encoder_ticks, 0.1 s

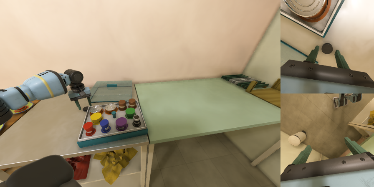R joints 38 126 25 112 136 -101 33, 339 -369 337, 0 0 -100, 0 100 0, 110. L joints 106 78 -74 77 87 -90 57, 476 610 31, 0 0 -100, -85 52 0, 53. Torso joints 347. Base. Head 30 32. Camera 212 44 449, 74 42 -53, 49 -87 0
2476,3482,2332,3324,3597,902,2423,110,3252,2938,1205,2926,3036,1024,2698,53,347,0,0,2048,2384,2415

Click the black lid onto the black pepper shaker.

2477,3482,2332,3324,3597,901,2423,110,3234,2937,1201,2925,3037,1048,2699,53,347,0,0,2048,2384,2414
